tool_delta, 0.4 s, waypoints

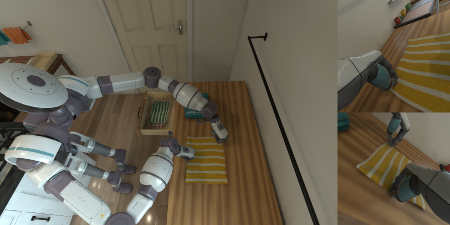R -13 1085 404, -14 99 1, 99 14 -8, 0, tips 21 52 153, 31 63 155, 6 61 153. L 220 1061 504, 1 100 -1, -66 2 75, 0, tips 21 -50 153, 30 -65 155, 6 -63 154. Base. Camera 1886, -10 81 58, 99 12 0

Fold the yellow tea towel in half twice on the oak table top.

R491499476496501509500t503517494i499488495m500496498 L500500500t501497500i500502499m500500500 B500500500
